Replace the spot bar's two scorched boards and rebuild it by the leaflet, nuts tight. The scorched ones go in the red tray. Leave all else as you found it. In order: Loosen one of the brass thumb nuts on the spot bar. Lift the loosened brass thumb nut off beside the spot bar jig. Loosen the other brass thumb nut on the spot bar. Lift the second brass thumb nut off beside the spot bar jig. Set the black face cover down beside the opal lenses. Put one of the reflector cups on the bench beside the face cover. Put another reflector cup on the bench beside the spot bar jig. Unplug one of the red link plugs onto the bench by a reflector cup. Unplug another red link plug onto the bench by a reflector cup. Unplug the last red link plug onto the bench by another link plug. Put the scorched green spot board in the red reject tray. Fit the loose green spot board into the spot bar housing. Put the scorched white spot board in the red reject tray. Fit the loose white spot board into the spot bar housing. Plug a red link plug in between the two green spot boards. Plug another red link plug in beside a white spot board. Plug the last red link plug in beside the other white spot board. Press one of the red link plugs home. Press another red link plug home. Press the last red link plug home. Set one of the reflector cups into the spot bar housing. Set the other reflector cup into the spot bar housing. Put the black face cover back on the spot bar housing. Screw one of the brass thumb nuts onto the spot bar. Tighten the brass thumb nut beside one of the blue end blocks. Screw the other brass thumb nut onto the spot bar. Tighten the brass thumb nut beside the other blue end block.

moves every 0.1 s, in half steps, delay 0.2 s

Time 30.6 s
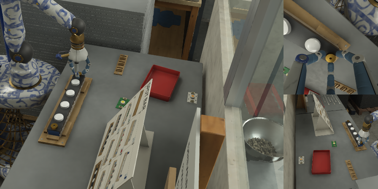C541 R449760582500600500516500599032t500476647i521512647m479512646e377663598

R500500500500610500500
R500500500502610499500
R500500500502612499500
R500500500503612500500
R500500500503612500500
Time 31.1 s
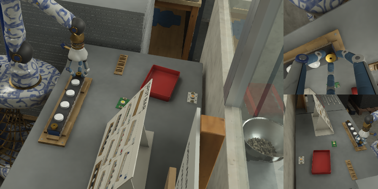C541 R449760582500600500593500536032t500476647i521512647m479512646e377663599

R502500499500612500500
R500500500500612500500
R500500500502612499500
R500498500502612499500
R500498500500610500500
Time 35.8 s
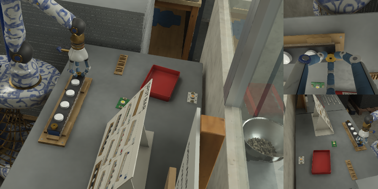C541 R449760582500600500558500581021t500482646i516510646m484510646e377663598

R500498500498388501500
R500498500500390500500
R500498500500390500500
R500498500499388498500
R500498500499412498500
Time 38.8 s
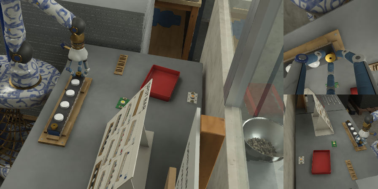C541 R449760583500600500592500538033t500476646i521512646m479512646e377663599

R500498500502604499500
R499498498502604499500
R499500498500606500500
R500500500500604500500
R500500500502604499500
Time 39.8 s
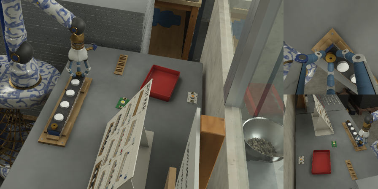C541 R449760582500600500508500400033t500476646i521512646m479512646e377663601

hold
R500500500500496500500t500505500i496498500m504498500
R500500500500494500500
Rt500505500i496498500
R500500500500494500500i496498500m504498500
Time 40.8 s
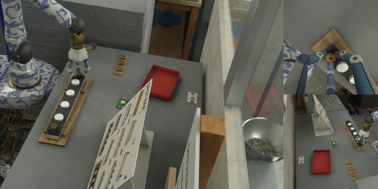C541 R449760582500600500524500403025t500480647i516511647m482510647e377663600

R500498500498396501500t500510495i488490493m514493493
R500498500500396500500t500512495i487489492m516492492
R500498500500396500500t500512494m516492491
R500498500500396500500
R501498502498396501500
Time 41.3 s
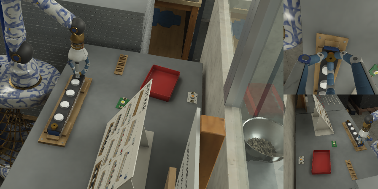C541 R449760582500600500592500461022t500482646i515511646m483509646e377663599

R500498500498396501500
R500498500500396500500
R500498500500396500500
R500498500499396498500
R500498500499396498500
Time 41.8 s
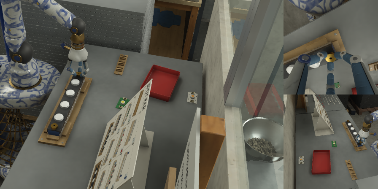C541 R449760582500600500584500554021t500481646i515510646m483509646e377663599

R500498500498396501500
R500498500498394501500
R500498500500396500500
R500496500499396498500
R500496500499396498500
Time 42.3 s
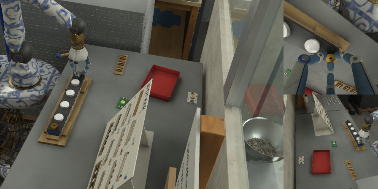C541 R449760582500600500502500600021t500481646i515510646m484509646e377663598

R500496500500394500500
R500496500498402501500m515493492
R500498500498440501500
R500498500500478500500
Rt500511495i488491493m512494494
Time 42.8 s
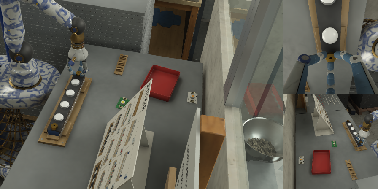C541 R449759582500600500420500560021t500481646i516510646m484509646e376664597

Rt500509497i490493495m509495496
R500498500
R498484501t500509496e492500507
R498470504500504500500
R499472514500530500500
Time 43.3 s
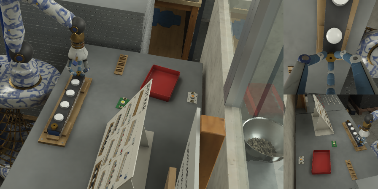C541 R449759583500600500414500552022t500481646i516510646m484510646e376664596

R500482524500560500500
R499494530500584500500i489493494m510494495
R499500533502598499500t500511495i487492493m512493494
R499506533502604499500t500512494i485491492m513492493
R497508534503606500500t500513494i485490491m514491492
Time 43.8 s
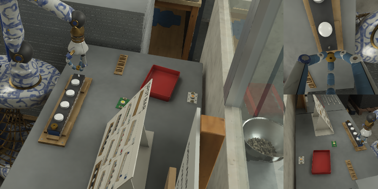C541 R449754587500600499441500581022t500481646i516510646m484510646e373664598

R499508533503606500500
R498508531501606502500
R498512531501606502500
R499514530502604499500
R499514530502606499500
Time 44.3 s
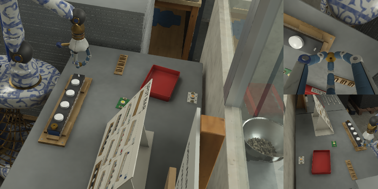C541 R449756595500600500525500597021t500482646i516510646m484509646e373664600

R498516528502606499500
R498520525503606500500
R498522523503606500500
R499524520502606499500
R499528517500600500500
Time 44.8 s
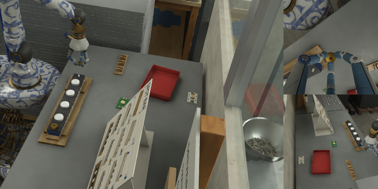C541 R448760604500600500597500523021t500482646i516510646m484509646e374664602

R501536510501580502500
R501542504502554499500
R498540501502528499500
R498530501
R500516500
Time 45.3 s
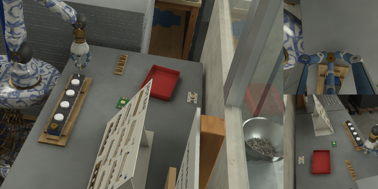C541 R448770607500600500585500447021t500482646i516510646m484509646e379663602

Rt501509496i490494495m509495496
Rt501509496
Rt501509496
Rt501507497i492495496m507495496
R500500500t500502499i497498499m503498499
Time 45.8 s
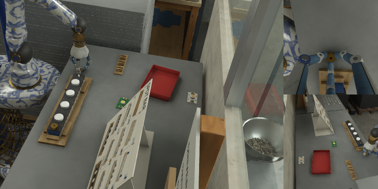C541 R448774607500600500582500443022t500482646i516510646m484510646e382663602

R500502500t500499500i501500500m499500500
Rt500499500i501500500m499501500
Rt500498500i502501500m499501500
R500498500t500498500i502501500m498501500
R500494500t500495500i505502500m496502500
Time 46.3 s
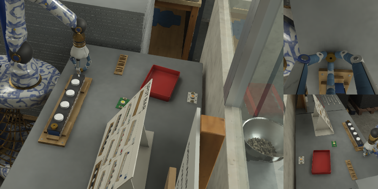C541 R448774607500600500582500443025t500480646i517511646m482510646e382663602

R500482500t500495500m496502500
R500468500m497502500
R500452497
R498444491500502500500
R497446479500518500500
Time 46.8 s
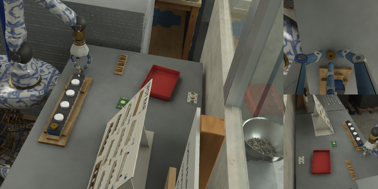C541 R448770608500600500582500443035t500474646i522513646m478513646e379663602

R496454461498536501500
R494464441498552501500
R493474424500566500500
R490484408500578500500
R488490400500586500500
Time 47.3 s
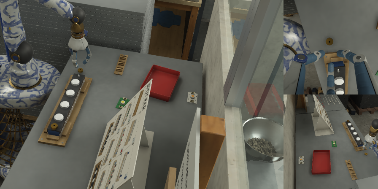C541 R447757599500600500566500425036t500474646i522514646m477513646e371664604

R487494395500588500500
R488496394498588501500
R490496393498588501500
R490496393498590501500
R488496394498588501500
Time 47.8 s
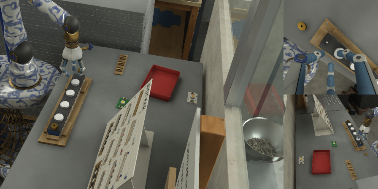C541 R444754576500600501502501400036t500474646i522513646m477513646e374664604

R488496394497590500500
R488496394497590500500
R488496394497590500500
R490496393498588501500
R490496393500588500500
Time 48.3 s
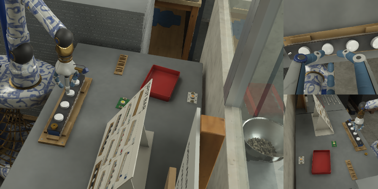C541 R441753544500600501422501438036t500474646i522514646m477513646e384664595

R490496393499590498500
R489498396497588500500
R490498400497584500500
R491500407498578501500
R493502421498566501500e524522448
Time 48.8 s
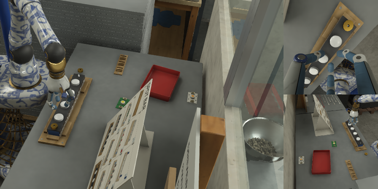C541 R438752516500600501401500516036t500474646i522513646m477513646e395667581

R493506437497552500500e517520456
R496512459497534500500
R500516479499520498500
R499512490
hold
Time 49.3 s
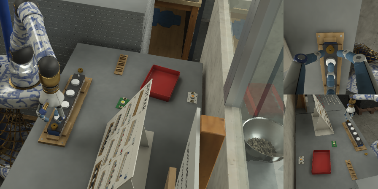C541 R436753497500600500425500566036t500474646i522513646m477513646e402673569

hold
hold
hold
R501510502
R501520502
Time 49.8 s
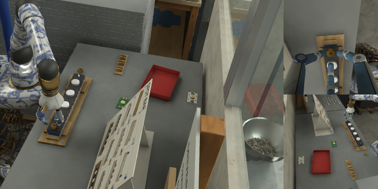C541 R436754495500600500427500569036t500474646i522513646m477513646e403673568

R501524502
R500522500
R500518500
R500512500
R500506500
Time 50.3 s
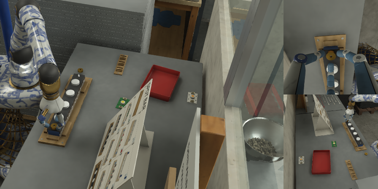C541 R436759496500600500427500569036t500474646i522513646m477513646e403674567

hold
hold
hold
R500500500500498500500t500505500i496497500m505497500
R500500500500494500500t500511500i491494500m509495500
Rt500503499i496497498m504498498
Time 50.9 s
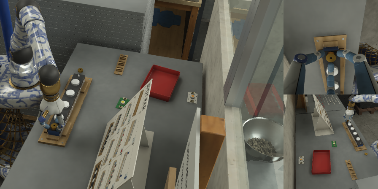C541 R436761496500600500427500569036t500474646i522513646m478513646e404674567

R500500500500494500500t500501500i499499500m501499500
R500500500500478500500t500503499i496498498m505497498
R500500500498454501500t500509497i489494496m511493496
R500498500498424501500t500513495i483490492m517491492
R500498500500402500500t500513494m517492491
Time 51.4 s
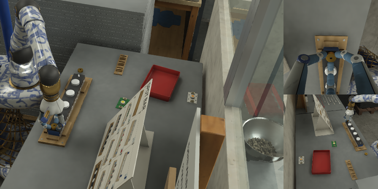C541 R436761496500600500418500558024t500481646i517511646m482509646e403674566

R500498500500392500500i485489491
R500498500498388501500
R500498500498388501500e484500490
R500498500500390500500m517493491
R500498500500388500500
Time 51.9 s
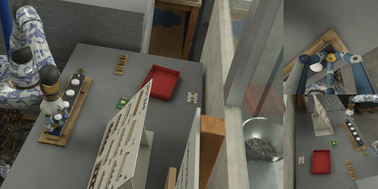C541 R436761496500600500405500468021t500482646i516510646m483508646e401674565

R502498499500388500500
R502498499498386501500
R500498500498388501500
R500498500501388502500
R500498500501388502500e483502486
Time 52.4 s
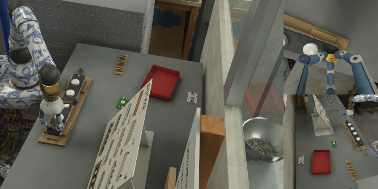C541 R436761496500600500480500402021t500482646i516510646m483509646e397674563

R500498500500390500500
R500498500500388500500
R501498502498388501500
R501498502498390501500
R501498502500388500500
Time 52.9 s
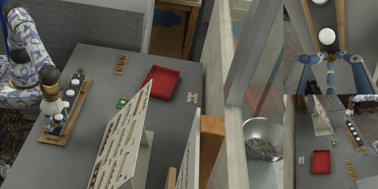C541 R436761496500600500568500426021t500482646i516510646m483509646e393674561

R500498500501388502500
R500498500500388500500t500512495i486488492m517493491e481506487
R501498502500388500500
R498498501498388501500
R498500501498388501500
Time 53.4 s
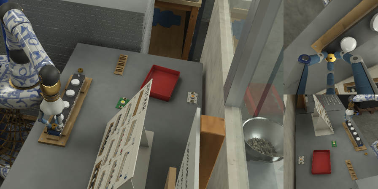C541 R436761496500600500595500531021t500482646i516510646m483509646e390675558

R498500501500388500500e478506487
R498498501500388500500
R498500501500390500500
R498500501498398501500
R500498500500436500500
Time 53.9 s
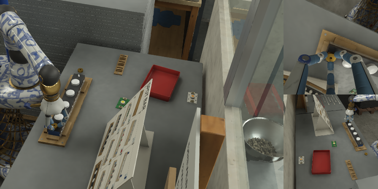C541 R436761496500600500520500598021t500482646i516510646m484509646e385676555

R500500500500476500500
hold
hold
hold
hold
hold
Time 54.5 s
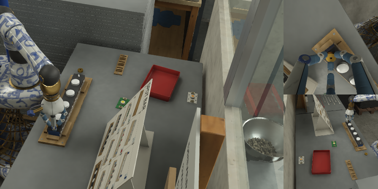C541 R436761496500600500481500598021t500482646i517509646m484509646e383677553

R497500500
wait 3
R498500501500504500500t500506497i492495496m508496496
R498500501500506500500t500499500i499500500m501500500
Ri501500500m499500500
R500500500500506500500t500499500i501501500m499501500
R500500500500524500500t500499500i502501500m499501500
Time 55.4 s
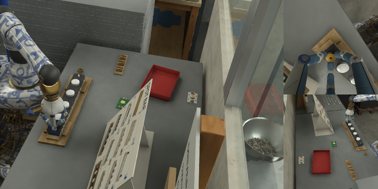C541 R436761496500600500484500599024t500480647i517510646m483509646e383677554

R500500500500546500500t500498500i502502500m498502500
R500500500502576499500t500497500i503502500
R500500500502598499500i502501500e512496508
R500498500500610500500
R500498500500610500500m499500500
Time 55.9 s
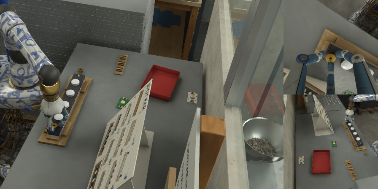C541 R436761496500600500528500596030t500477647i520512647m480511646e384676555

R501500502500610500500
R500500500502612499500m499501500
R500498500502612499500t500499500
R500498500500612500500
R500500500500610500500e511496506
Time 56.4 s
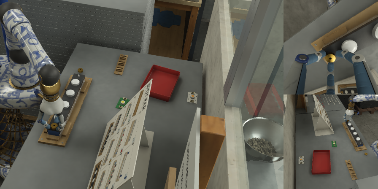C541 R436761496500600500597500525032t500476647i521512647m479512646e389675558

R500500500500610500500
R499500498500612500500
R500500500499612498500
R500500500500610497500
R501500502502610499500
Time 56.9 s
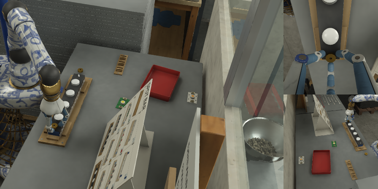C541 R436761496500600500570500429033t500475647i521512647m479512646e393674560

R500500500502612499500
R500498500500612500500e508500506
R500498500500612500500
R500500500500612500500
R500500500500610500500
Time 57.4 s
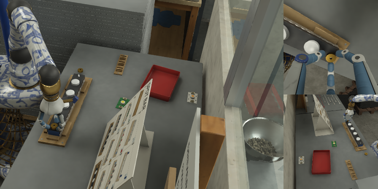C541 R436761496500600500474500404033t500475647i521512647m479512646e397674563

R500500500499612498500
R500500500499612498500
R501500502502610499500
R500500500502610499500
R500500500500612500500e507500505
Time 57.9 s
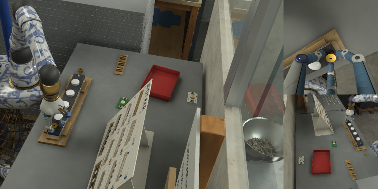C541 R436761496500600500407500464033t500475647i521512647m479512646e400674565

R500500500500612500500
R500498500500604500500
R501500502500566500500
hold
hold
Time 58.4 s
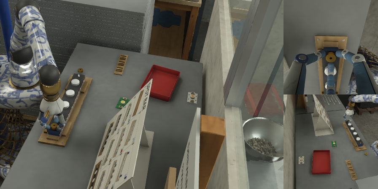C541 R436761496500600500421500561033t500475647i521512647m479512646e403674566

hold
R500498500500496500500t500503500i498499500m502498500
R500500500500494500500t500505500i496498500m504497500
Rt500505500i496498500
R500500500500494500500t500505500i496498500m504498500
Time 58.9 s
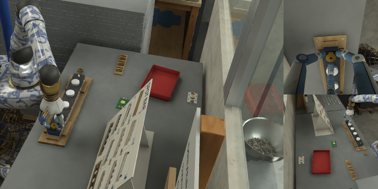C541 R436761496500600500427500568031t500477647i520511647m480512647e404674567

R500500500500476500500t500501500i499500500m504498500
R500500500500454500500t500503499i497498499m503498499
R500500500500424500500t500508496i490494495m509495495
R500500500500402500500t500510495i488491493m512495493
R499498498498390501500i487490493m513495494
